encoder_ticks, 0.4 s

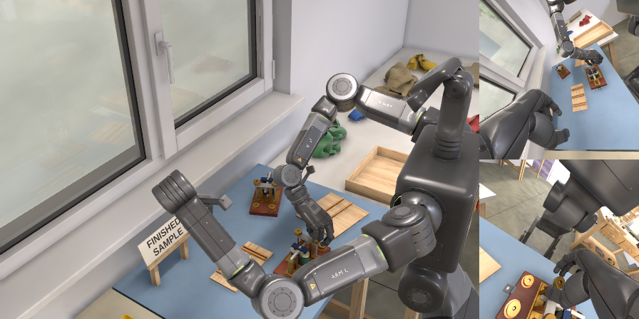R joints 105 4 -129 92 -31 63 64, 297 9 97, 0 0 -100, -99 16 0, 30, tips 21 24 125, 24 69 126, 6 69 126, -10 40 66, -21 39 60. L joints 68 53 -22 78 97 -114 -49, 449 379 344, 0 -1 -100, -26 97 -1, 17, tips 15 -24 124, 15 -69 126, 7 -43 74, -10 -40 66, -21 -40 59. Torso joints 369. Base. Camera -118 1156 1167, 43 -72 -54, -87 -49 -4
3239,2089,583,3096,1697,2765,2772,30,21,24,125,24,69,126,6,69,126,-10,40,66,-21,39,60,2822,2652,1802,2932,3155,755,1487,17,15,-24,124,15,-69,126,7,-43,74,-10,-40,66,-21,-40,59,369,0,0,2048

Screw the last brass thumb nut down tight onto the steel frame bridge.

3163,2114,685,3077,1568,2852,2819,11,16,38,121,23,59,124,6,61,123,-10,40,64,-21,39,58,2820,2653,1802,2930,3155,755,1484,17,15,-24,124,15,-68,126,6,-43,73,-10,-40,65,-21,-40,59,370,0,0,2048
